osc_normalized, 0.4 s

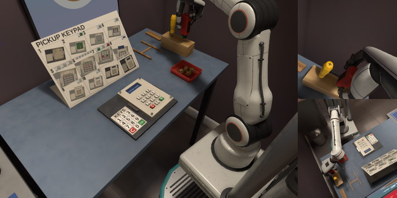R 648 -262 1035, 3 0 -100, 11 -99 1, 61, tips 21 25 176, 34 108 178, 9 108 178, -14 57 94, -30 56 85. Base. Camera -52 531 1542, 54 -43 -73, -61 -79 1

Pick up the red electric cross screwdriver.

[-0.005, 0.000, -0.010, 0.014, 0.033, -0.012, 0.14, 0.001, 0.014, 0.000, 0.000, -0.021, 0.000, 0.000, -0.019, 0.000, 0.000, 0.000, 0.000, 0.000, 0.000, 0.000, 0.000, 0.000, 0.000]
